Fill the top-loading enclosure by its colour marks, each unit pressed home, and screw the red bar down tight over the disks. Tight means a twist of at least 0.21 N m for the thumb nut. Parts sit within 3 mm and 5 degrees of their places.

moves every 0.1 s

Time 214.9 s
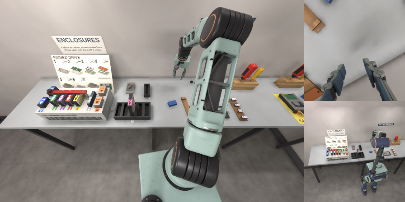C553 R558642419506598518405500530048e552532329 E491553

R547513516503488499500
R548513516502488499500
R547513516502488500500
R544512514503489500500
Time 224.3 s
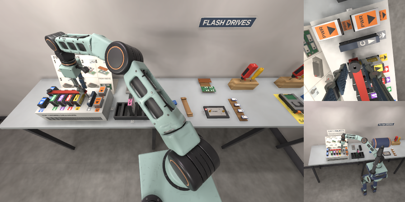C553 R394623368487599499501499400036e482549326 E491553

R497500501500500487500
R499499500500501490500
R499501498501500494500
R501500499501500498500
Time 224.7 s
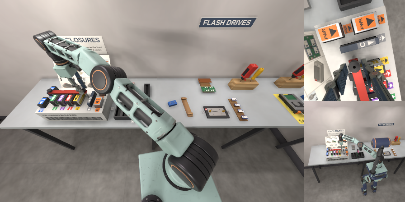C553 R394623368499600500501500400036e467564320 E491553

R501500500
hold
R500501500500500500464
R500500500
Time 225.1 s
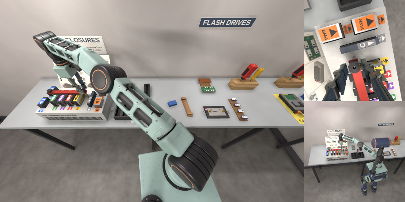C553 R394623368499600500500500400032e467563320 E491553

hold
hold
hold
hold
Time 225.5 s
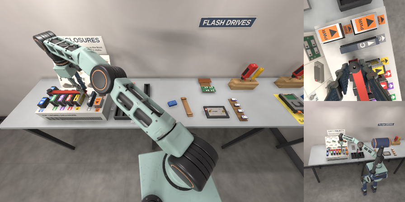C553 R394623368499600500500500400027e467564320 E491553

hold
hold
R500500500500524500500
R500500500500548500500
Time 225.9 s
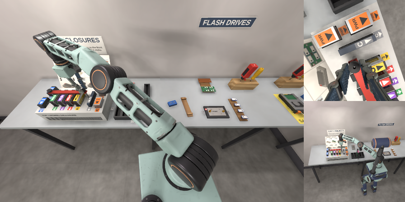C553 R394623368499600500475499403026e467563320 E491553

R500500500500556500500
R500500500500557500500
R500500500500558499500
R500500501500557499500
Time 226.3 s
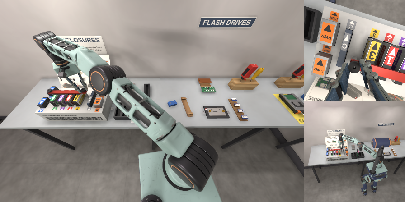C553 R394623368499600499410499456026e467563319 E491553

R501500501500557500500
R501500501500557500500
R501500501500558499500
R501500501500558499500
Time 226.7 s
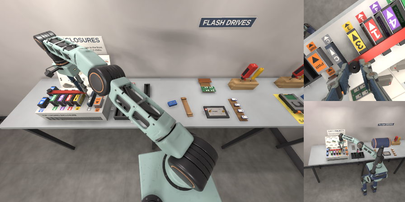C553 R394623368499600499409499541026e466563318 E491553

R501500501500558499500
R501500501500558499500e501501501
R501500500500558499500
R501500500500557499500
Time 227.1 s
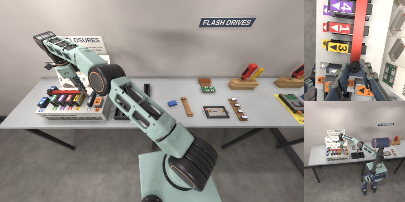C553 R394623368499600500473500596026e467562318 E491553

R501500500500557499500
R502500500499550499510
R502500500500508500509
R501500500500465500500
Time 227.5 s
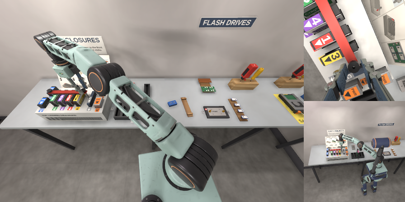C553 R394623368499600500509500600036e467561318 E491553

R500500499500445500500
R499501499500441500500
R500500500500441500500
R500499500500440500500
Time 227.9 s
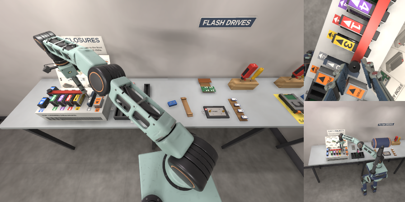C553 R394623368499600500428499570036e467562318 E491553

R500501500500441500500
R500500500500441500500
R501500501500442500500
R500500500500442500500
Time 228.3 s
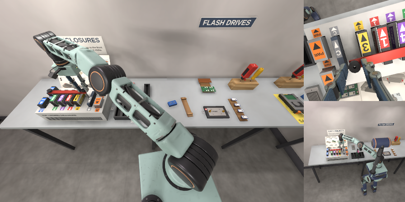C553 R394623368499600500401499487036e467562319 E491553

R500500500500441500500
R499500499500441500500
R500501500500441500500
R500500500500440500500
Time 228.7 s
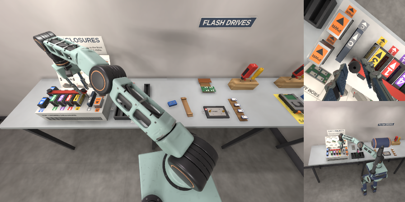C553 R394624368499600500449500414036e467563319 E491553

R500500500500441500500
R500500500500442500500
R500500500500441500500e502504504
R500499500500441500500
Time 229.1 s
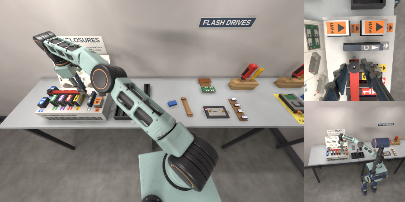C553 R394623368499600500535500406036e468563320 E491553

R500500501500442500500
R500500500500442500500
R500500499500442500500
R500500500500441500500
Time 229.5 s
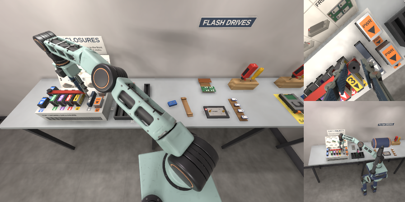C553 R394623368499600500595500469036e468564320 E491553

R500500500500441501500
R499500500500442501500
R500499501500442500500
R500501500500445500500
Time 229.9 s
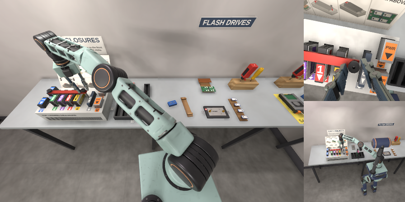C553 R394624368499600499585501553036e468564321 E491553

R499501499500466500500
R501499500500487500500
hold
R500500501
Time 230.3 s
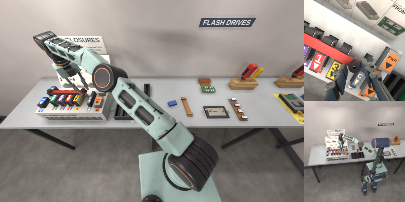C553 R394624368499600499571501570036e468564321 E491553

hold
hold
R500500500500525500464
R500500500500550500500
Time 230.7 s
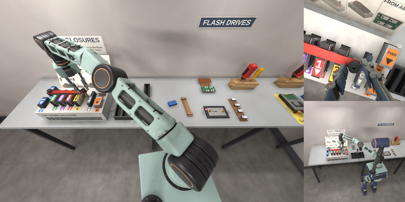C553 R394623368499600499587501549036e468565321 E491553

R500500500500559500500
R500500500500560499500
R500500500500560499500
R500501499500558500500
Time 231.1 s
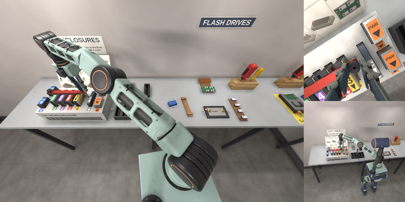C553 R394624368500600500593500462027e467565320 E491553

R500500500500558500500
R500500500500559500500
R500500500500559499500e501501501
R500500500500560500500
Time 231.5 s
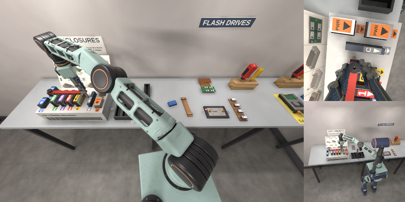C553 R394624368499600500528500404026e468564320 E491553

R500500500500560500500
R500500500499558500500
R500500500500558500500
R500500500500559500500
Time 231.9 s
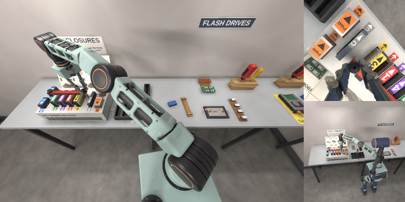C553 R394624368499600500444499417026e468563320 E491553

R500500500499559500500
R500500501500560500500
R501500501500560500500
R501500501500556500500
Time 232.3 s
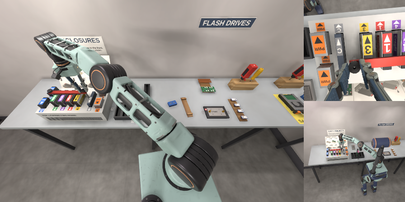C553 R394624368499600500400499493026e468562319 E491553

R501500501500543499500
R501500501500528500500
R501500501500521500500e500503501
R501500501500520499500
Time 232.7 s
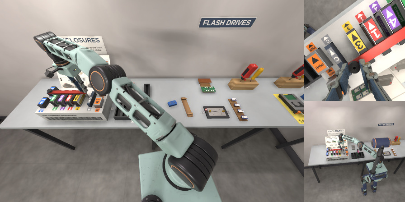C553 R394624368499600499407499536026e467562319 E491553

R501500501500520500500
R501500501500522500500
R501500501500535499500
R501500501500550499500
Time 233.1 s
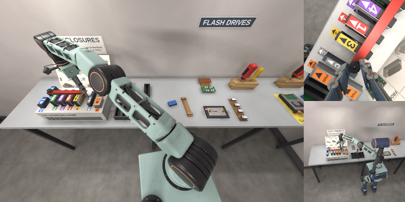C553 R394624368499600499433500574026e467562319 E491553

R501500501500558499500
R501500501500558499500
R502500500500559499500
R502500500500552499510
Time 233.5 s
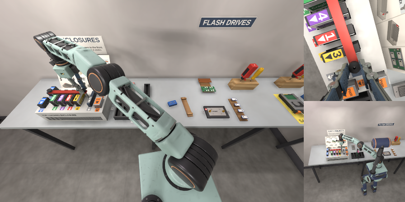C553 R394624368499600500514500599027e467561318 E491553

R502500500500510499500
R500500500499464500500
R500500500499445500500
R500501500500442500500
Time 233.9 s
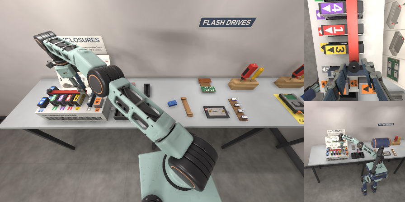C553 R394624368499600499465500594037e466563318 E491553

R500500500501440500500
R500499499500441501500
R500500499500441500500
R500500500500442500500
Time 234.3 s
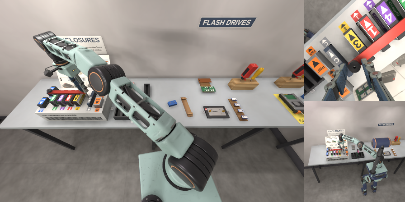C553 R394623368499600500405499531037e467562318 E491553

R500500500500442500500
R500500500500442500500e503502505
R500500500500442500500
R500501501499441500500
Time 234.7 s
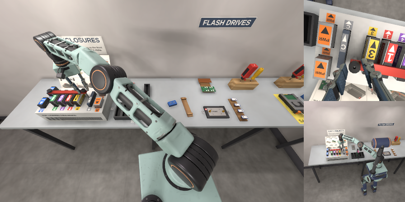C553 R394624368499600500416499446037e467563319 E491553

R500500500500442500500
R500500499500440501500
R501499500500442501500
R500500501500441500500
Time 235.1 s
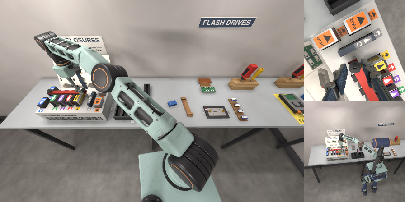C553 R394624368499600499490499401037e468563320 E491553

R499500500500442500500
R499500499500440500500
R501500500500441500500
R500501500500442500500
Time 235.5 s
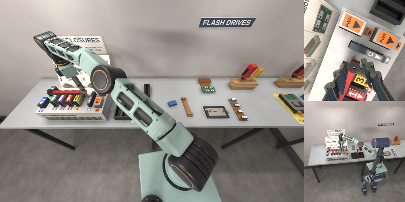C553 R394624368500600499572500430037e467565320 E491553

R500500500500441501500
R500499500500441501500
R500499500501441501500
R499501500500441500500
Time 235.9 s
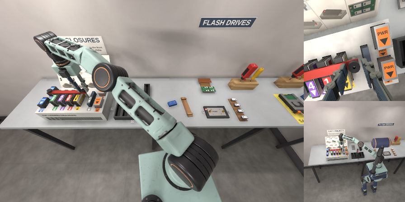C553 R394624368499600500599501513037e469563321 E491553

R500500500500441500500
R499501500500446500500
R500499500500467500500
R500500500500487500500
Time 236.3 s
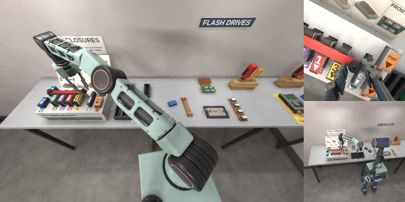C553 R394624368500600499572501569037e467565320 E491553

hold
hold
R500500500500526500463
R500500500500550500500
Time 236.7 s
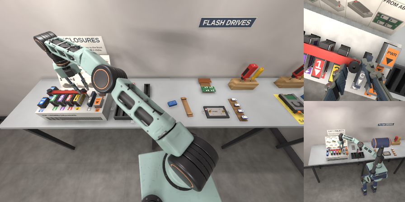C553 R394624368499600499587501549034e468565320 E491553

R500500500500558500500e502499502
R500500500500559500500
R501500501500560500500
R501500500500560499500
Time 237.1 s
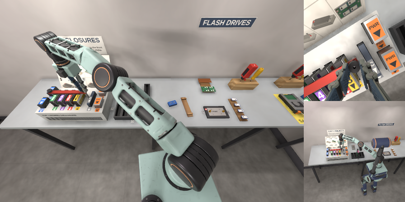C553 R394624368499600500593501463025e469563321 E491553

R501500500500560499500
R501500500500559499500
R501500500500559499500
R501500500500559499500
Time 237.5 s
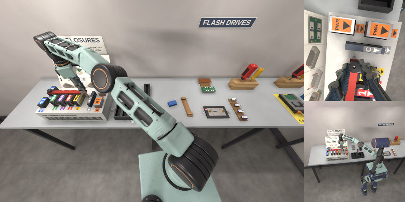C553 R394624368499600500529500404025e468563320 E491553

R501500500500559499500
R501500500500560499500
R501500500499559500500
R501500500499559500500
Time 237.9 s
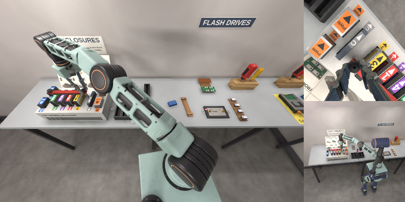C553 R394624368499600500443499418025e468562319 E491553

R501500500499559499500e499505500
R501500500499560500500
R501500500500559500500
R501500500500559499500
